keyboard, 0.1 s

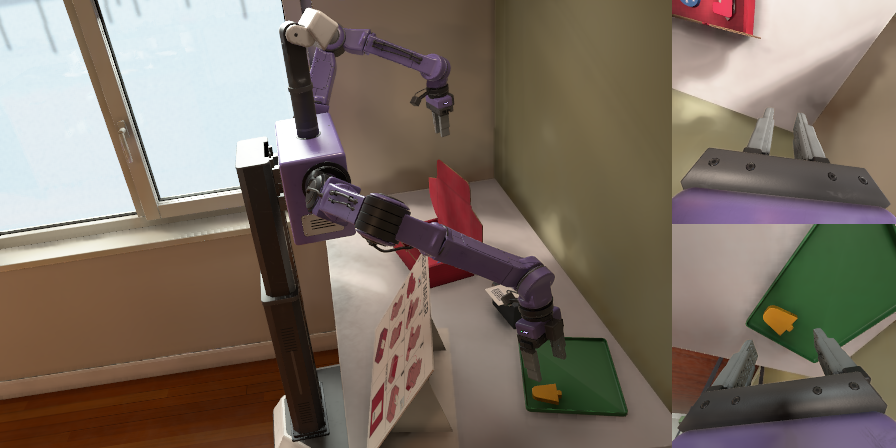R 336 934 940, 15 97 -18, 78 0 63, 80. L 255 708 1794, 6 100 3, -31 -1 95, 30. Base. Camera 1825, -7 49 87, 99 13 0

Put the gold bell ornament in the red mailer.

R> f1 q1
